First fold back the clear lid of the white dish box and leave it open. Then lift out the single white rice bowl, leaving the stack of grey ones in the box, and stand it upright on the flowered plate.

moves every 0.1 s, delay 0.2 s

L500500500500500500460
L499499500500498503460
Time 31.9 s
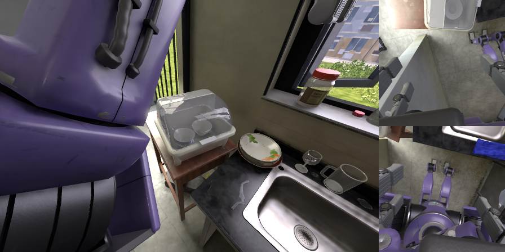C539 R539498268500600500567500426128e593467211 L464488377500600500567500426128e503462311

L498498501499496508460
L498498502499494512500
L497498503499492515500
L497497503498491516460
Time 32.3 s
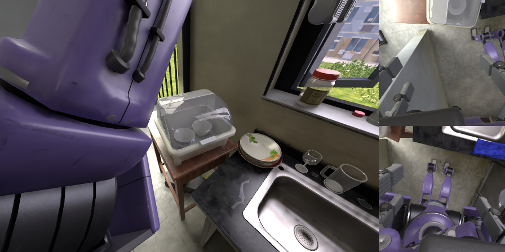C539 R539498268500600500567500426128e593467211 L464488377489599499571507430118e507465313

L497496502498491517460
L496496502499491517460
L496497502499491517460
L496497502498491516461
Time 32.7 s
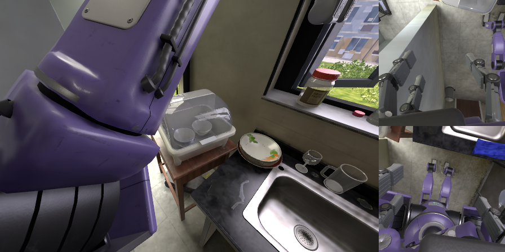C539 R539498268500600500567500426128e593467211 L462486378465594494576524440075e512473317

L496496502498491516500
L497497502499491517500
L498498501499491517500
L499499499500491517500e510520507
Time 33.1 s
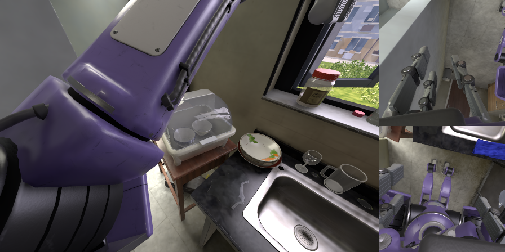C539 R539498268500600500567500426128e594467211 L461484379444582486575543450036e516482322

L500499497501491517500
L503501495502492516500
L505504493504493517500
L507507489505493517500
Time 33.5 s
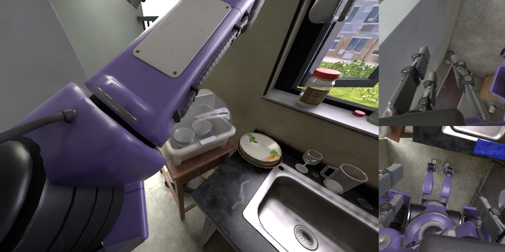C539 R539498268500600500567500426128e593467211 L461484378428566478568562460036e521492324

L511510486507494516500
L515513482510496515500
L519517477512498514500
L523521473513500512500e535550469
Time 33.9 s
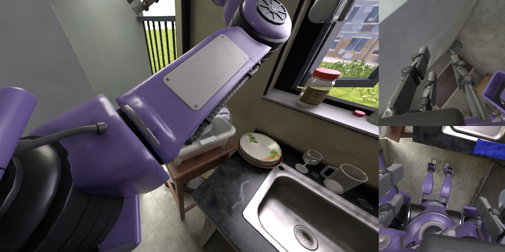C539 R539498268500600500567500426128e593467211 L465488372416549478553581474036e534510321

L526524470515501510500e533549462
L527526468516503509500e530550456
L528529468516506507500
L529532469515508506500
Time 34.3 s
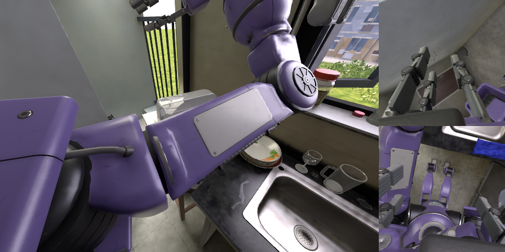C539 R539498268500600500567500426128e593467211 L477500357407537493537593495036e548532305

L529534470513510506500e510559449
L529538473511511505500e498568457
L529540477510513504500e486572464
L528543481508514504500e478571466
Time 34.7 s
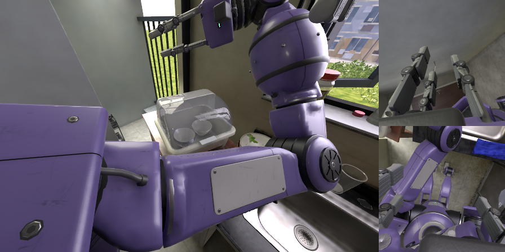C539 R539498268500600500567500426128e593467211 L488514346405529512530595508036e553559283

L527545483505515504500e470568469
L526546486503516504500e464564473
L525546489502517504500e459558478
L523546492500517504500e456553484
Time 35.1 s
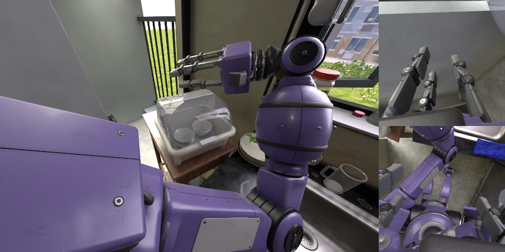C539 R539499268500600500567500426128e593467211 L500533338410520538526596510036e540589269

L521545494499518504500e453547491
L520545496498518503500e456538487
L520544498497517503500e458531487
L520543498496517504500e458527488
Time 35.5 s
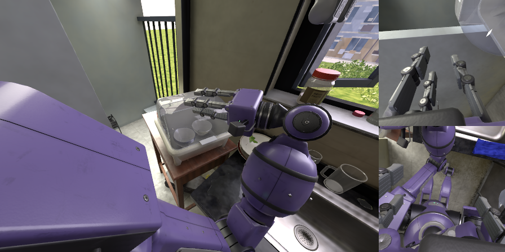C539 R539498268500600500567500426128e593467211 L510552335422515561521598504036e520610261

L519543499496518504500e460523482
L519543499496518503500
L519543498497518503500
L519543498497518504500
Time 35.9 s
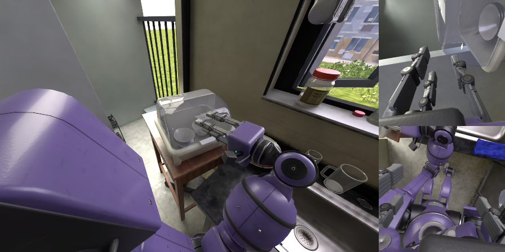C539 R539498268500600500567500426128e593467211 L518571334441514579515599494036e502620253

L518544499497518504500
L515542502497515503500
L509537505498512502500
L505526506499507501500
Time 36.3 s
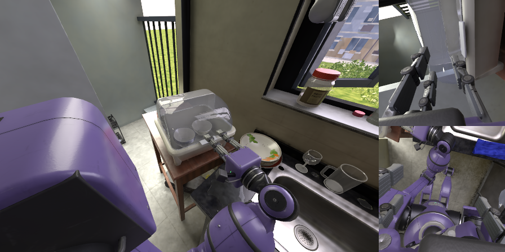C539 R539498268500600500567500426128e593467211 L526590334462514591507599488036e485625246

L501511503499503500500
L500502501
hold
hold
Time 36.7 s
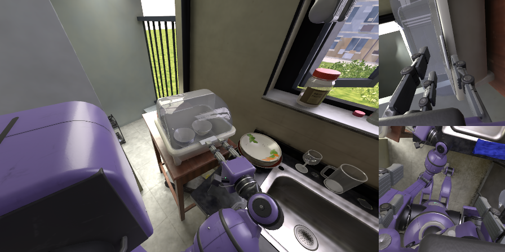C539 R539498268500600500567500426128e593467211 L527597335468515594505599486036e479626246

L498500505
L495502514e497502511
L493502519
L493501520
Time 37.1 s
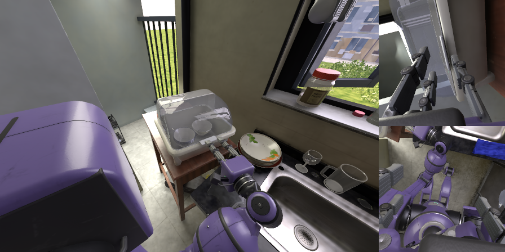C539 R539498268500600500567500426128e593467211 L526597338468515594505599486036e478627248

L495493515
L497483508
L497470505498500499500
L496457508495500498500e532493513
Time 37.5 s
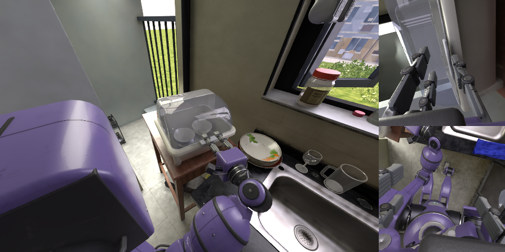C539 R539498268500600500567500426128e593467211 L524594345468515594505599486036e480627252

L494450512491500497500e547488520
L493449515488500496500e560480526
L492451518486499496500e567471534
L490452521485499495500e567461544
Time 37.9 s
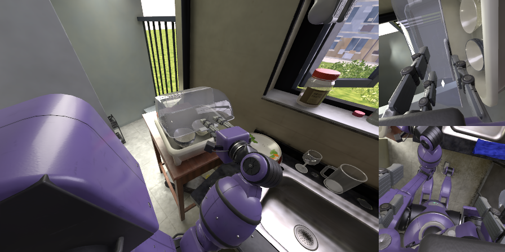C539 R539498268500600500567500426128e593467211 L521574350469529591510596473036e500621260

L488454525485498495500e565450548
L486455528486496494500e565438540
L485459531486495494500e562427532
L484461534486494494500e553421531
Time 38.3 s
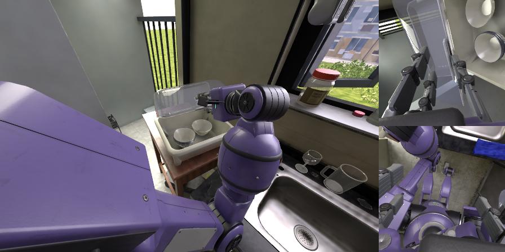C539 R539499268500600500567500426128e593467211 L515552362470555578521584449036e530599279

L482464536486494494500e541417532
L481468538486495494500e528416532
L479473542489497496500e514426531
L478479545494498498500e499447535
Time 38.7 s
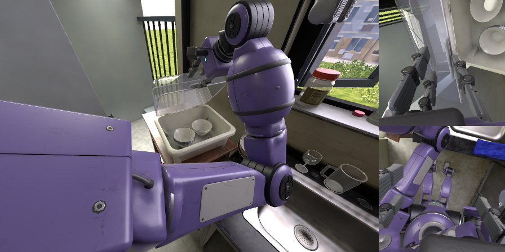C539 R539498268500600500567500426128e593467211 L509538376470572563531569435036e548562293

L476486548
L475491550502500501500
L474494551504500502500
L474497550505500502500
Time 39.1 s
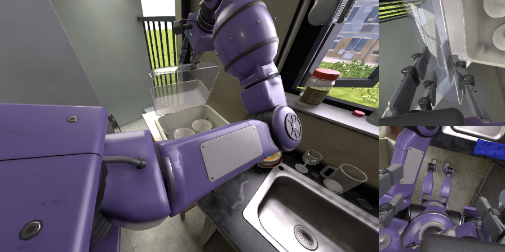C539 R539498268500600500567500426128e593467211 L499531397471576558534565431036e545545310

L476501546
L479505542503500501500
L482506535503499501500
L486506528
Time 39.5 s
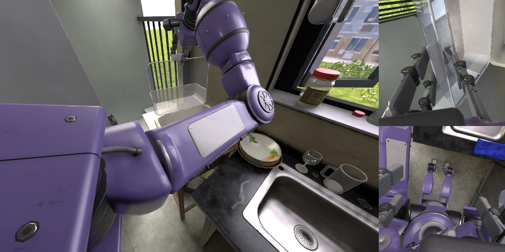C539 R539498268500600500567500426128e594467211 L489531417470574561532568434036e536541322

L491505518502500501500
hold
hold
hold
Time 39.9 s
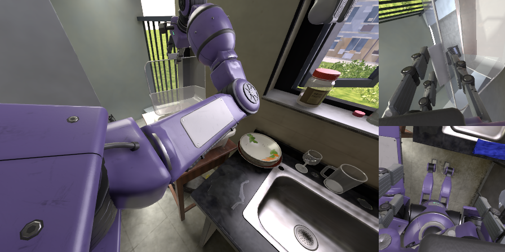C539 R539498268500600500567500426128e594467211 L485533425470572562532569435036e532541327

L500498499
L504490492
L509480482500500500510
L514473472
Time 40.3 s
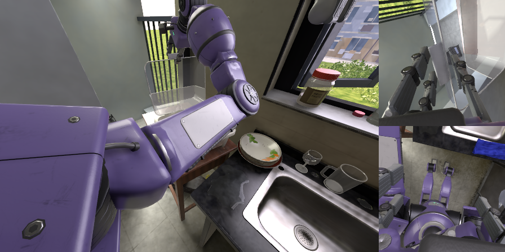C539 R539498268500600500567500426128e594467210 L486531423470572563532570436036e532541326

L517476467499501500500
L519498468497502500500e515504482
L521522470495504499500e514517481
L520537474494505499500
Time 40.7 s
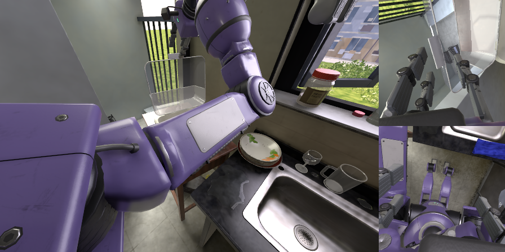C539 R539498268500600500567500426128e593467211 L494525409472573562530568433046e539538319

L518542476494506499500
L518544477494506498500
L518544477493505498500
L517543477493505499500
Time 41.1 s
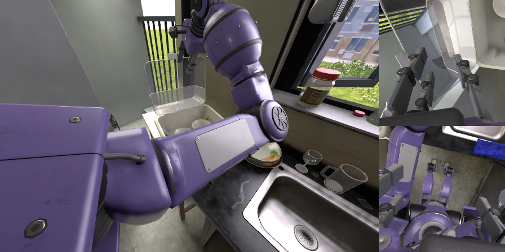C539 R539498268500600500567500426128e593467211 L502543398479579558526562426046e545550309

L517542477494505499500
L518542477494506498500
L518542476494506498500
L518542476494505498500
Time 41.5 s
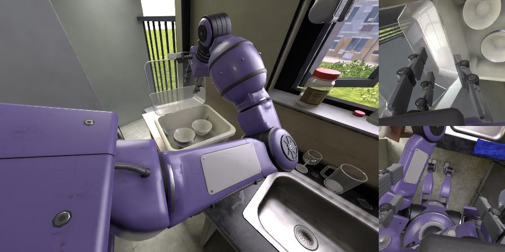C539 R539498268500600500567500426128e593467211 L509559389485583553521555419046e548560297

L518542477494505499500
L517543478494506499500
L517543479494506498500
L514544484495505498500
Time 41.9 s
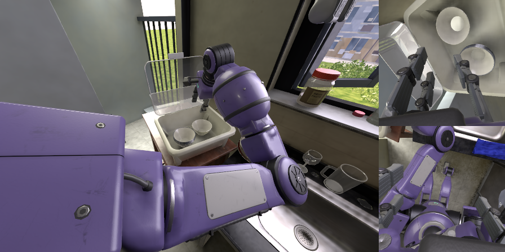C539 R539498268500600500567500426128e593467211 L517578378491588547514548414046e548570283

L511545491496504499500
L506541502
L501532509
L499518508499500500500
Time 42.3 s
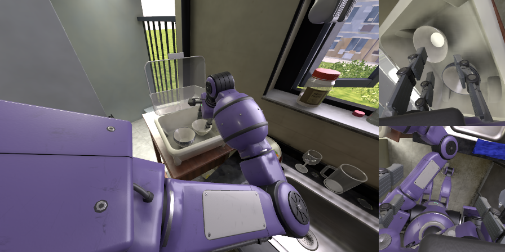C539 R539498268500600500567500426128e593467211 L522597375495590543510543410046e546579275

hold
hold
hold
L500510505
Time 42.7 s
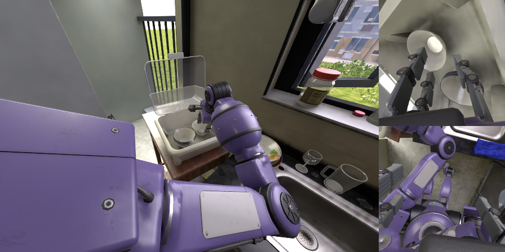C539 R539498268500600500567500426128e593467211 L521602376495591542510542410046e545580276

L499520510
L498527512
L499527513
L499524511
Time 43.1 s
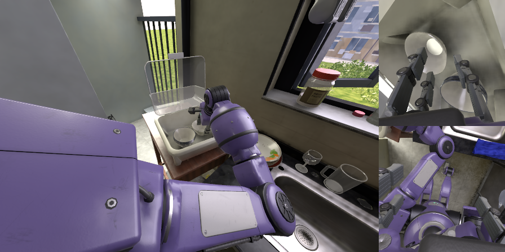C539 R539498268500600500567500426128e593467211 L521609380495591542510542410046e543583277

L498518508
L499510504
L500503501
L500500500
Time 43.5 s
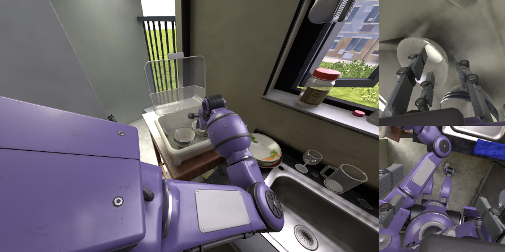C539 R539498268500600500567500426128e593467211 L521617384495591542510542410046e541586279

L500500500500500500460
L500500500500500500460
L500500500500500500460
hold
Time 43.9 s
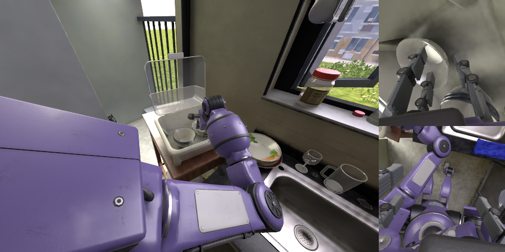C539 R539498268500600500567500426128e593467211 L521617384495591542510542410046e540586279

L500500500500500500461
hold
hold
hold
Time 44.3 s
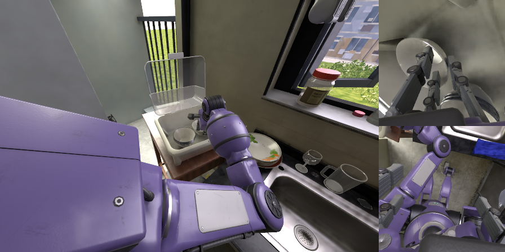C539 R539498268500600500567500426128e593467211 L521617384495591542510542410022e540586279

hold
hold
L500485500
L500468500
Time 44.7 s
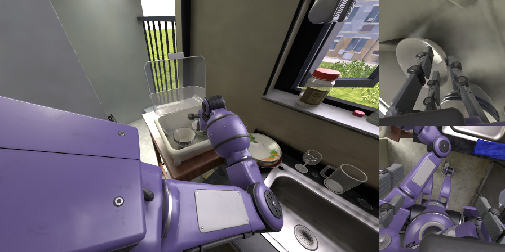C539 R539498268500600500567500426128e593467211 L521617384495591542510542410022e540586279

L501455500
L500450500
L505448499500501500500
L512452496500503500500
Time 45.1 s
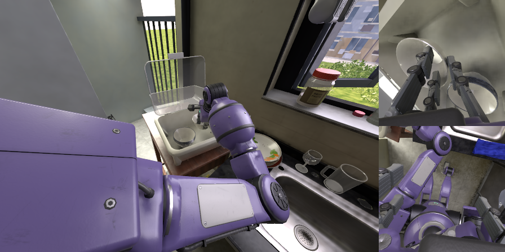C539 R539498268500600500567500426128e593467211 L521600384495591542510542410022e544579284

L526465491501505500500
L539479487501507500500
L548490484500509500500e506497481
L550496484500510500500e500507484
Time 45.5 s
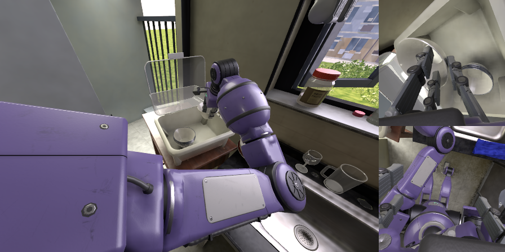C539 R539498268500600500567500426128e593467211 L534584379499591542502542409022e549570282

L549500484500510500500e496514488
L549501483500510499500e496513491
L549500483500510499500e495512494
L550500483500510499500e496509496
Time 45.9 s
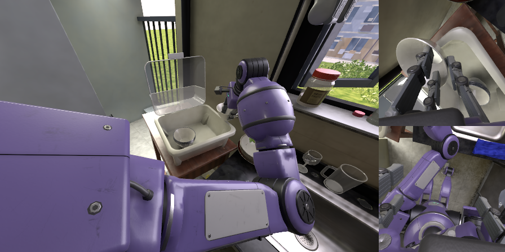C539 R539498268500600500567500426128e593467211 L553583373504591542490542410022e548574276

L550502484500510499500e499504494
L549505484500510499500e499504495
L548509484500509499500e496508499
L545517485500509499500e496508497
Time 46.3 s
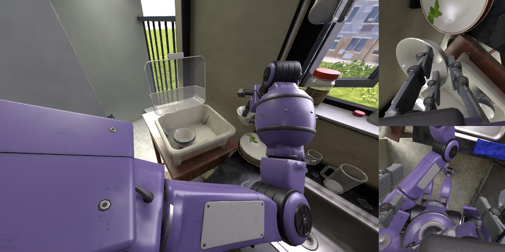C539 R539498268500600500567500426128e593467211 L575584365510591541477542412022e547577274

L538528488500508499500e496509491
L529538490500506499500e494512488
L516547495e491518488
L506549499e488521489
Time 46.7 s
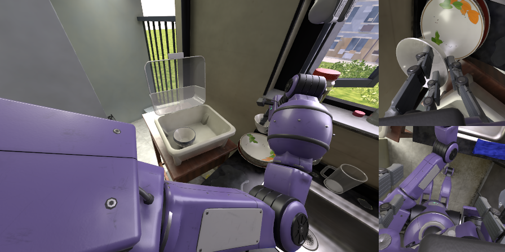C539 R539498268500600500567500426128e593467211 L592596360514591539467542415022e545581272

L500546500
L499536501501501499500e488518496
L499520500e491513500
L499506500
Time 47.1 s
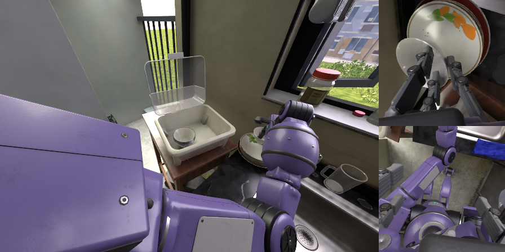C539 R539498268500600500567500426128e593467211 L594615359515591539466542416022e541588269

hold
L499500500
L499502500
L499509500
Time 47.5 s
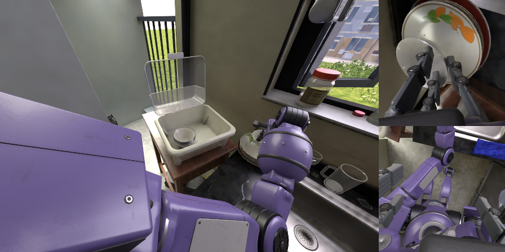C539 R539498268500600500567500426128e593467211 L594617359516591539466542416022e540590269

L500517500
L500522500
L500520500
L500515499
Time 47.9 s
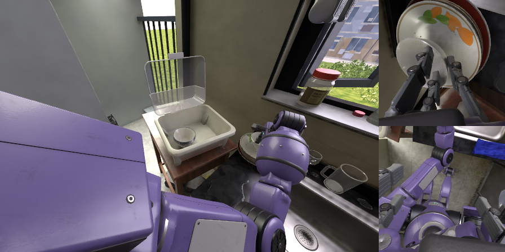C539 R539498268500600500567500426128e593467211 L593623359515591539466542416022e538592268

L500510499
L500505499
hold
hold
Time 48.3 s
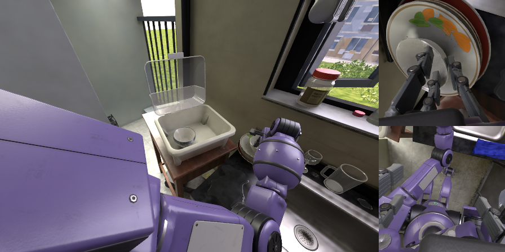C539 R539498268500600500567500426128e593467211 L593628359516590540467543416022e537593268

L500502500499500500524
hold
hold
hold
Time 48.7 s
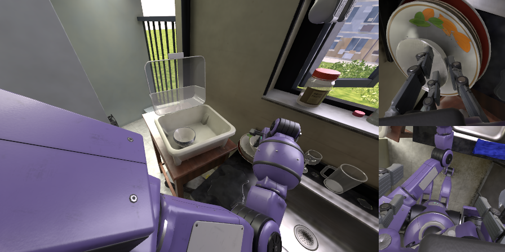C539 R539498268500600500567500426128e594467211 L593628359516590540467543416023e537593268

hold
hold
L499497499
L498487495e499501499
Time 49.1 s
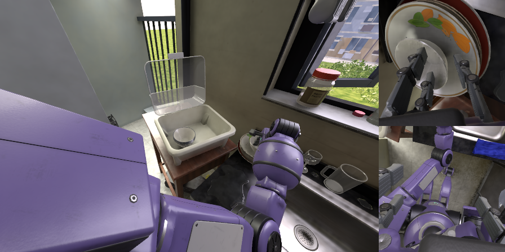C539 R539498268500600500567500426128e593467211 L593629359516591539467542416046e537593268

L497476490e497503500
L495466487e500499498
L493460485e506493494
L494455485e506493500
